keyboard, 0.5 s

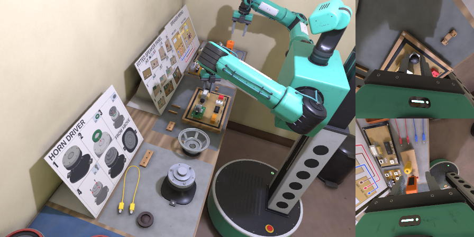R 452 694 1583, 1 100 -1, 96 -1 -28, 58. L 275 901 1255, -1 100 0, 99 1 15, 30. Base. Camera 950, 8 67 74, 99 -12 0

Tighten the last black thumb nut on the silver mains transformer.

L> f1 e2 x17
